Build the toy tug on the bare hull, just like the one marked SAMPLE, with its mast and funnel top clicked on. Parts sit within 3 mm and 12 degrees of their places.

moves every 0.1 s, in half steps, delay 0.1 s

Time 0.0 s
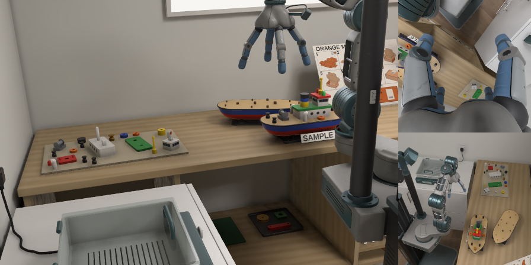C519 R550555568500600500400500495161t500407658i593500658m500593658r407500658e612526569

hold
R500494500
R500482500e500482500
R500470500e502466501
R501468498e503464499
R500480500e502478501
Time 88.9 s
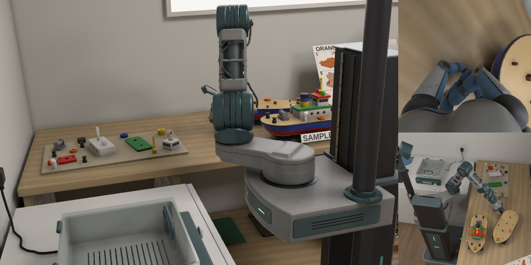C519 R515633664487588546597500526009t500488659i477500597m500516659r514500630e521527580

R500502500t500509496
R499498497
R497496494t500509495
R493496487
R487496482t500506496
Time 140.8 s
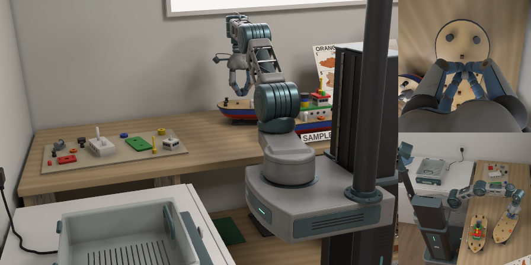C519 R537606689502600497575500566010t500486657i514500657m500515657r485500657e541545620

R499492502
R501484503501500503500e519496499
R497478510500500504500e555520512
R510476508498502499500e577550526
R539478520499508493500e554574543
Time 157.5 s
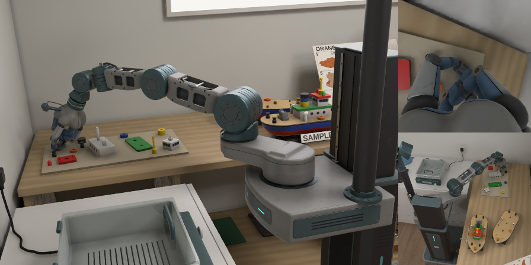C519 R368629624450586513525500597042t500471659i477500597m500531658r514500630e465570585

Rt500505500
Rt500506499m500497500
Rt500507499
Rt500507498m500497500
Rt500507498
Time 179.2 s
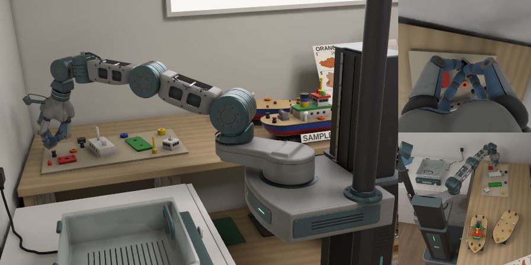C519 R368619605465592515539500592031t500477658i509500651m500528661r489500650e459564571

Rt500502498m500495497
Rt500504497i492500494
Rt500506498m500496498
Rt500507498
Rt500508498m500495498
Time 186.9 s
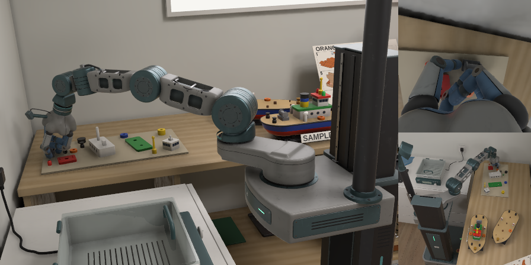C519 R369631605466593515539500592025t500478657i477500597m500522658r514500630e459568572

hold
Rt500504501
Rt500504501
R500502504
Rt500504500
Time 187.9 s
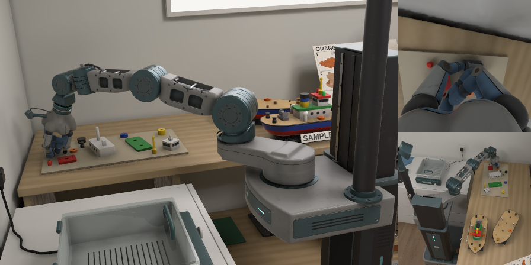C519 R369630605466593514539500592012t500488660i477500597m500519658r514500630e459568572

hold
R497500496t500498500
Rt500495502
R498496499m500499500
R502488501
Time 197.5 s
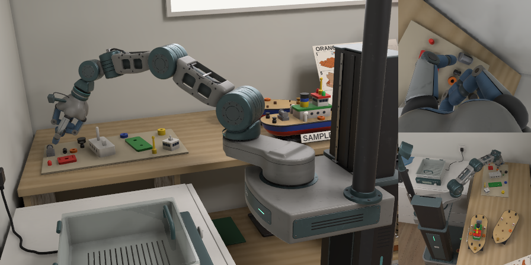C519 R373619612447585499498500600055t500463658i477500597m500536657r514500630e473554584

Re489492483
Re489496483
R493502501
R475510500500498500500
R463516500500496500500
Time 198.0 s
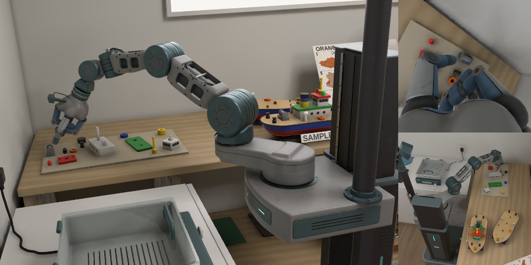C519 R373619612447585499498500600055t500463658i477500597m500536657r514500630e470553581

R460518498500494500500
R470522497
R486532501
R493532501500500500500e493536505
R495528502e495536504
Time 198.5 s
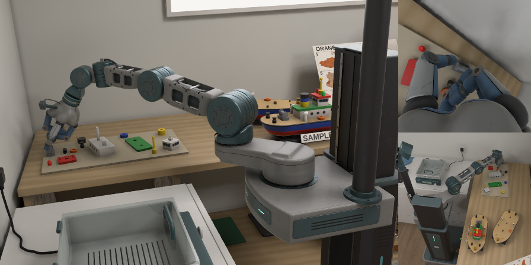C519 R365626611447585497495500600055t500463658i477500597m500536657r514500630e463573584

R496522503e496530503
hold
hold
hold
R500500500
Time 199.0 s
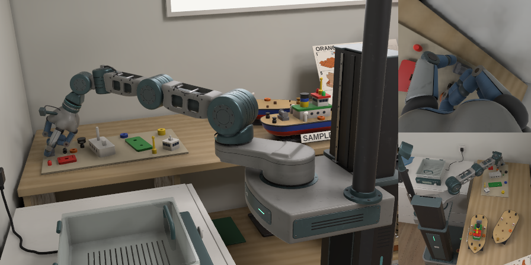C519 R364629612447585497495500600055t500463658i477500597m500536657r514500630e462577584

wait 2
Rt500503502m500497501
hold
Rt500503502
Rt500504501m500497501
Rt500505500
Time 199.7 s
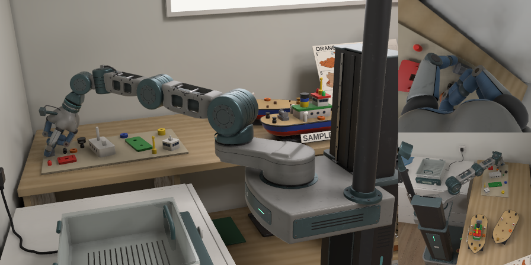C519 R364629612447585497495500600048t500467660i477500597m500533658r514500630e462577584

Rt500506500m500497501
Rt500507499
Rt500507499m500497501
Rt500508498
Rt500508498
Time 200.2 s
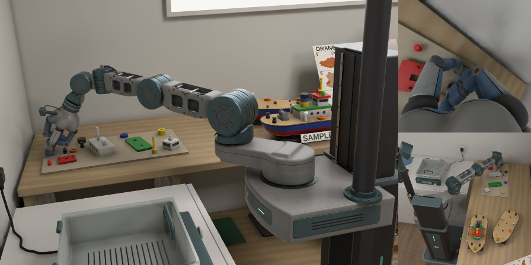C519 R364629612447585497495500600037t500475659i477500597m500531660r514500630e462577584

Rt500508497m500497500
Rt500509497
R498500499t500509497e500494496
R498500499506502497500t500509496e495452477
R498498499516504493500t500510496
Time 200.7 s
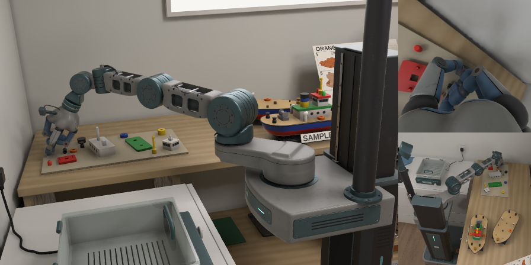C519 R364629612448585499495498600034t500481658i477500597m500533661r514500630e462573582

R499492497527508488500
R499486497531510485500
R506468497525508488500
R515454502
R527442508e523448496
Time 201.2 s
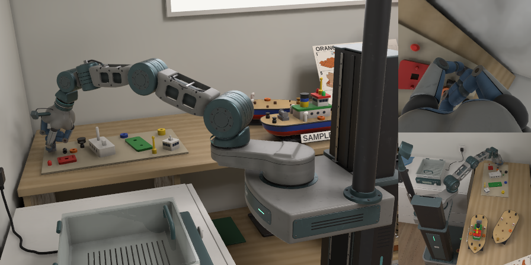C519 R365625611456588518499480598033t500484657i477500597m500536662r514500630e459562570

R536440509501502498500e533444502
R547442510500500500500
R553448511497498501500
R562456516496498500500
R567466519496498500500
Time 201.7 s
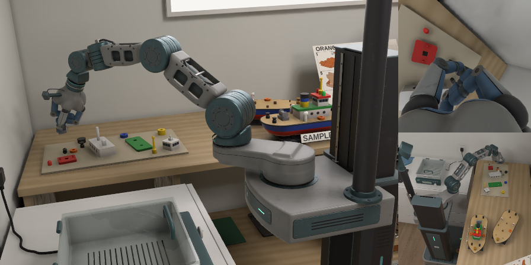C519 R378609615455588518500480598033t500485657i477500597m500536662r514500630e471543571

R568474517495496502500
R573482517495494502500
R574490518495494502500
R574494518495496502500
R574498518495496502500
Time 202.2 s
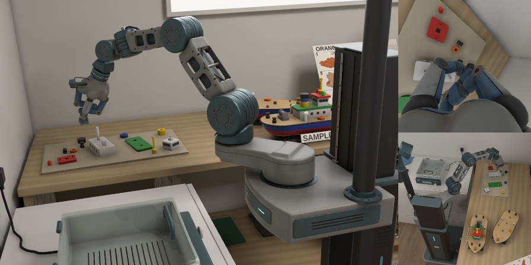C519 R398604620452587513496484599033t500485657i477500597m500536662r514500630e487532573

R573504520493496501500
R573508520493496501500
R572510519495496502500
R573514517495496502500
R573516520495496502500
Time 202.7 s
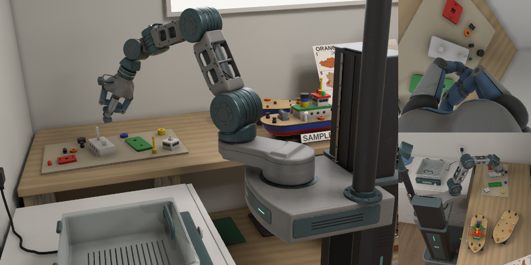C519 R415606624450587507494488599033t500485657i477500597m500536662r514500630e498527575

R572520519495496502500
R570522518495498502500
R571524516493498501500
R570526518492498502500
R570530518
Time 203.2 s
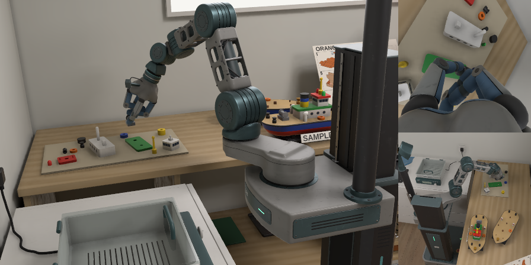C519 R436613629448586501491493599033t500485657i477500597m500536662r514500630e510525581

R567532519495500502500
R563534514493500501500
R560536515493500501500
R554536514495504502500
R544534511496506500500
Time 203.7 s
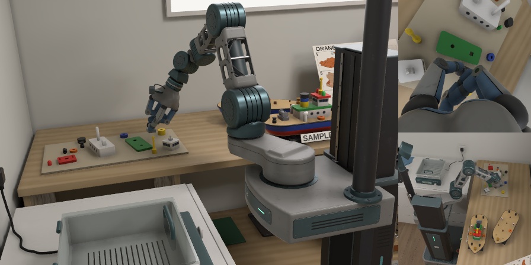C519 R453622633447585497492498600033t500485657i477500597m500536662r514500630e518526587

R532530508
R522528505498502499500
R511522501498502499500
R503516499
R500510500
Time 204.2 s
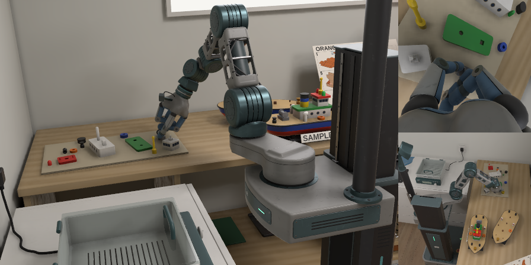C519 R458629635447585497495500600033t500485657i477500597m500536662r514500630e519527591

hold
hold
R500502500
Rt500496499m500503499
hold
hold
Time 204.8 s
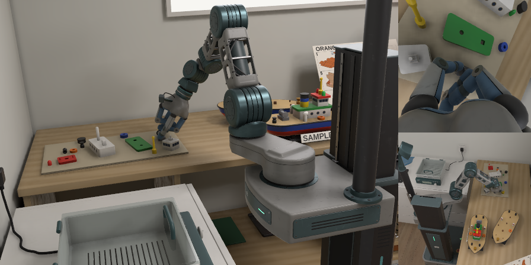C519 R458629635447585497495500600037t500482656i477500597m500538661r514500630e519527591

Rt500496499m500503499
Rt500496499
Rt500495500m500503499
Rt500493501m500501499
Rt500492502m500500499
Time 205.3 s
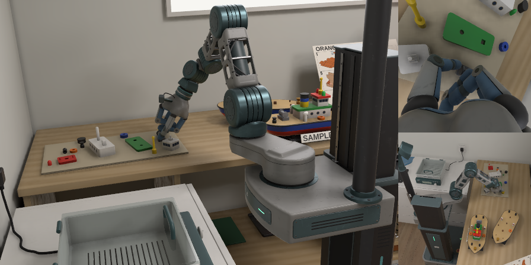C519 R458629635447585497495500600046t500476655i477500597m500541660r514500630e519527591

Rt500492502m500499499
Rt500492501m500498499
Rt500494501m500498499
Rt500496500m500498499
Rm500498499
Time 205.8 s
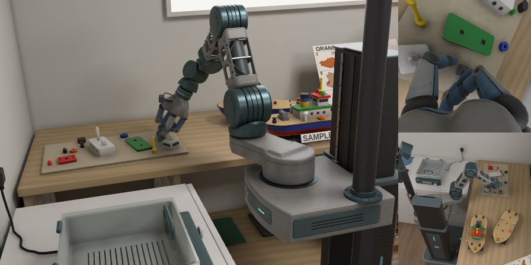C519 R458629635447585497495500600056t500464657i477500597m500539658r514500630e519527591

R500498500t500499500m500498499
R502486501
R504472500
R505458498
R505450498e521486479
R506454501
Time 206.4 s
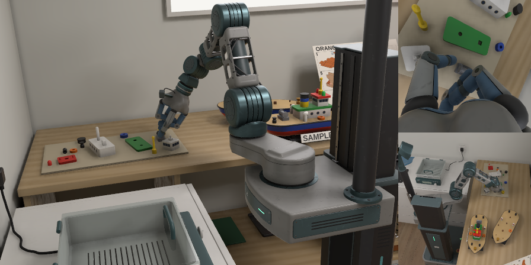C519 R459623635447585497495500600055t500463657i477500597m500537658r514500630e520526588

R506464501
R500480500
hold
R500500500
hold
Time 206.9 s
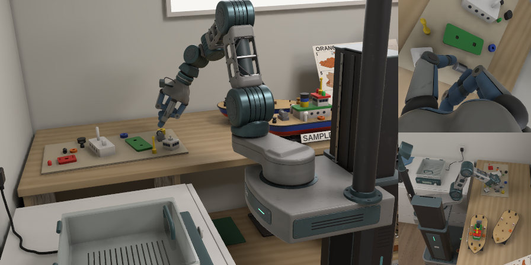C519 R460616635447585497495500600055t500463657i477500597m500537658r514500630e523524585

R500498500t500505500i512500530m500494500r483500515
R499486502502498496500i553500560r455500527
R496472503503496490500t500505500
R494470503507488479500i542500543m500497500r480500509
R491478504509482466500i523500512r490500503
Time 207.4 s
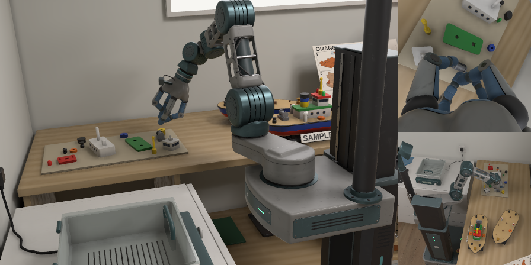C519 R459612635452588497492499600044t500469657i515500651m500532658r476500656e522523583

R488488505511478456500i510500504
R485498506512476449500
R485510506509478450500
R486522504505484457500
R492530502502492471500
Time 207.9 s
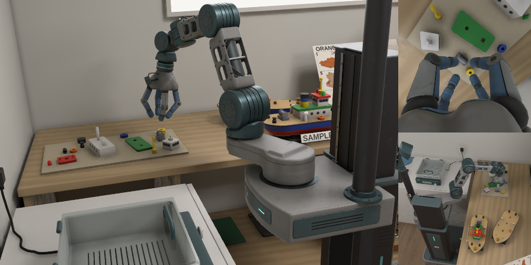C519 R458611637486599499473497596043t500469657i530500657m500531658r470500657e509526583

R496530500502496485500
R500520500
hold
R498500499
hold
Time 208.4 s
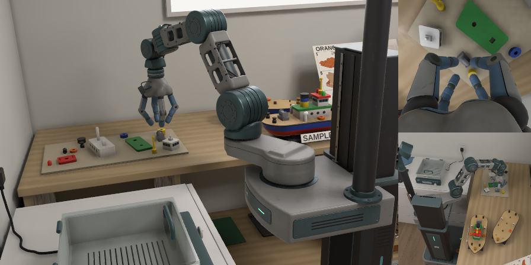C519 R457617637500600500469500595043t500469657i530500657m500531658r470500657e502530585

hold
hold
R500514500
R502530501
R502544501
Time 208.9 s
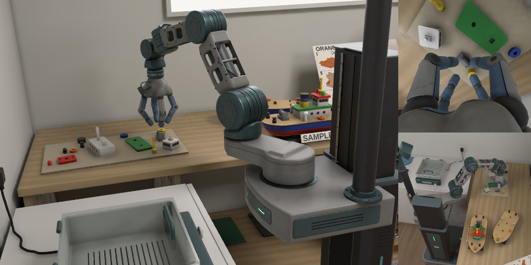C519 R457618637500600500469500595042t500469657i530500657m500531658r470500657e501530585

R502548501
R500542500
R500530500
R500516500
hold
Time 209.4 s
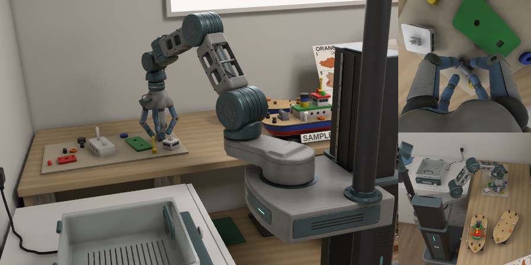C519 R457628637500600500469500595042t500469657i530500657m500531658r470500657e499532588

hold
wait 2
Rt500505500i495500500m500494500r504500500
hold
Rt500505500r505500500
Rt500505500i495500500m500494500r504500500
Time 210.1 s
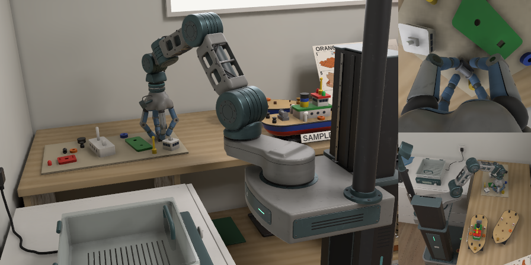C519 R457629637500600500469500595035t500473658i527500657m500527658r472500657e499532588

Rt500500499i495500500m500499499r504500500
Rt500500499i495500500r504500500
Ri495500500r504500500
Ri495500500r505500500
Ri495500500
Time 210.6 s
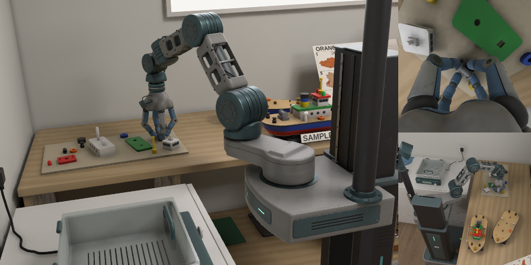C519 R457629637500600500469500595035t500473657i520500657m500526658r478500657e499532588

Ri495500500r505500500
Ri495500500r505500500
Ri494500500r505500500
Ri494500499r505500500
Ri493500499r506500500
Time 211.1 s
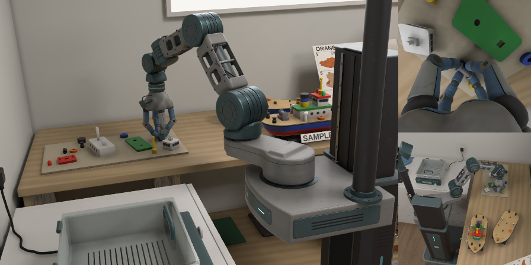C519 R457629637500600500469500595035t500473657i515500658m500526657r484500658e499532588

Rt500502499i494500497m500496498r505500497
Rt500506498i489500494m500490496r510500494
Rt500510496i483500490m500484493r515500490
Rm500485494r516500491
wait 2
R507484504500502500500
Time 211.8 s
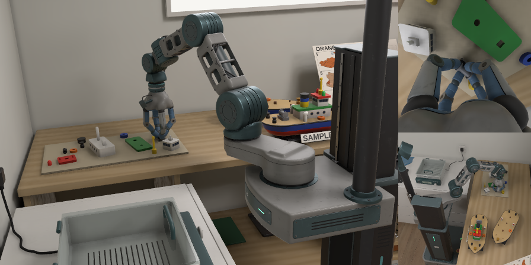C519 R457629637500600500469500595031t500475657i513500658m500525657r485500657e499532588

R518466510
R537450525500506500500
R558446539500508500500
R580444553500510500500
R596446562498512499500
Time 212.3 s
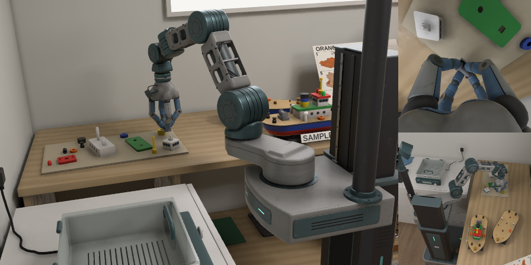C519 R464619642500600500472500596031t500475657i513500658m500525657r485500657e505530587

R602452568498516499500
R604458569501520498500
R604462569501520498500
R605468570500522500500
R607476571500522500500
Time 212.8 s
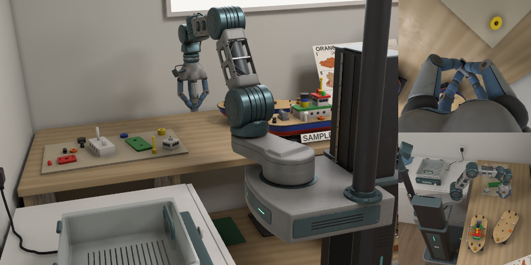C519 R491607660500600500487500599031t500475657i513500658m500525657r485500657e518529594

R607482571500522500500
R607488571500520500500
R605498570501520498500
R595512564501518498500
R575522551500514500500
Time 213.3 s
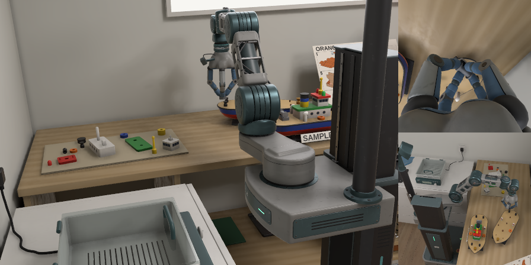C519 R520603679500600500507500600031t500475657i513500658m500525657r485500657e531535608

R550530534500510500500
R529530518
R510518508503502499500
hold
hold
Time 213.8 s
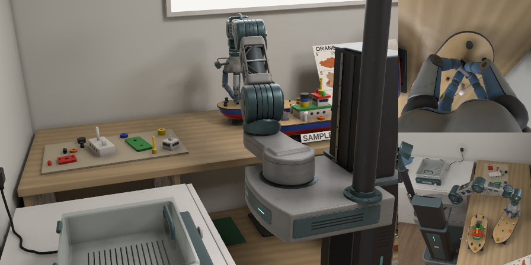C519 R533609687500600499515501599031t500475657i513500658m500524657r485500657e537541616

hold
hold
R501502498
hold
R501504498
